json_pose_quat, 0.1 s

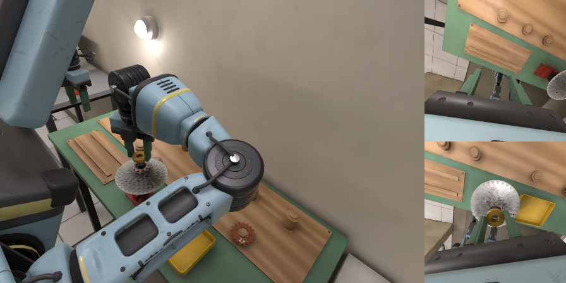R 391 -2 195, 0 -1 -100, 50 -87 1, 39. L 369 295 221, 1 -1 -100, 17 -99 1, 60. Base. Camera 139 -455 652, 61 49 -62, 69 -72 10
{"right": {"position": [0.391, -0.002, 0.195], "rotation": [0.003, 0.966, 0.259, -0.001], "gripper": 0.039}, "left": {"position": [0.369, 0.295, 0.221], "rotation": [0.003, 0.996, 0.086, 0.003], "gripper": 0.060}, "base": [0.000, 0.000, 0.000]}

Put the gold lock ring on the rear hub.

{"right": {"position": [0.391, -0.002, 0.185], "gripper": 0.026}}
